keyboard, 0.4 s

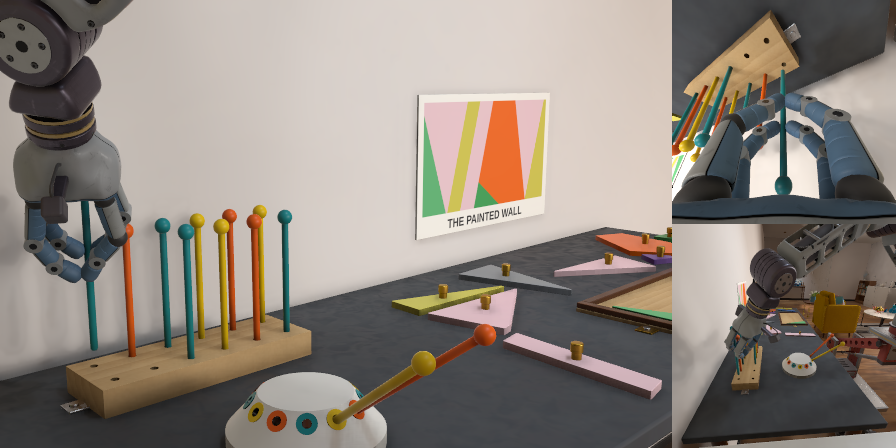R -258 171 746, -8 87 48, -98 1 -18, 0, tips 18 -5 146, 18 8 146, -18 9 147, -18 -12 147. Base. Camera 326, 0 18 98, 100 0 0

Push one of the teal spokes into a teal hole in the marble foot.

> d1 r4 s1
